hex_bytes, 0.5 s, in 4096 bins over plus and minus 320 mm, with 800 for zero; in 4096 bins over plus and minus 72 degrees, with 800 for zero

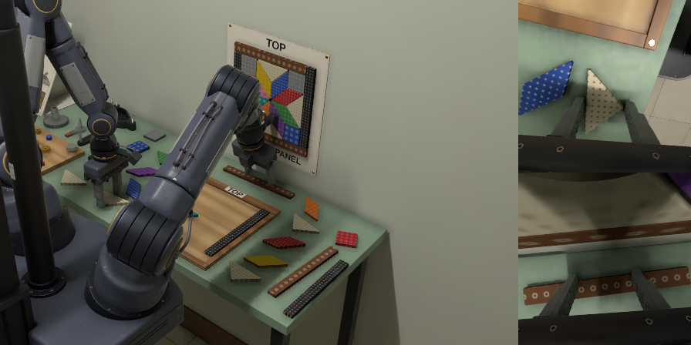R 53 967 1506, 21 94 28, 79 0 -61, 69. L -331 973 1380, 0 100 0, -50 0 -87, 53. Camera 991, 3 54 84, 100 -5 0

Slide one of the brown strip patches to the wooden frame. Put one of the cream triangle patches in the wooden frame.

7808027D18008008005EB8018008068008008009DB
